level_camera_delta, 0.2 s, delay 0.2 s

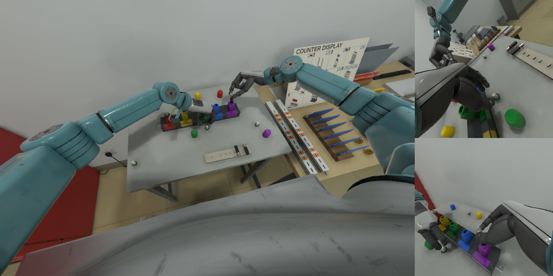R 112 424 465, -63 69 -35, -49 -1 87, 1, tips 15 36 124, 16 59 125, 7 45 63. L -9 493 364, 10 99 2, -96 10 -27, 28, tips 15 -25 125, 24 -68 126, 6 -68 125. Base. Camera 552, 0 87 50, 100 0 0

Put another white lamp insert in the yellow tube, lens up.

R499500499500500500499t501506498i501494498m500500500 L504511500501503500501i500499500m500500500
